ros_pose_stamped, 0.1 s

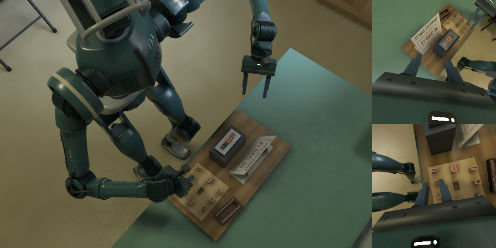R 399 -119 81, -2 60 -80, 100 2 -1, 26. L 419 224 234, 32 -56 -77, -87 -50 0, 60. Base. Camera 723 -353 1352, -33 27 -90, 75 66 -7
right_pose: {position: {x: 0.3989, y: -0.1195, z: 0.0812}, orientation: {x: -0.664, y: -0.677, z: -0.220, w: 0.230}}
right_gripper: {position: 0.0258}
left_pose: {position: {x: 0.4193, y: 0.2242, z: 0.2339}, orientation: {x: 0.813, y: -0.471, z: 0.298, w: 0.170}}
left_gripper: {position: 0.0596}
base: {forward: 0.0000, left: 0.0000, turn_left: 0.000}

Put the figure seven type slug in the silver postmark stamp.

right_pose: {position: {x: 0.4047, y: -0.1126, z: 0.0633}, orientation: {x: -0.664, y: -0.683, z: -0.215, w: 0.216}}
left_pose: {position: {x: 0.4193, y: 0.2239, z: 0.2334}, orientation: {x: 0.813, y: -0.472, z: 0.297, w: 0.170}}
base: {forward: -0.0002, left: 0.0000, turn_left: 0.000}
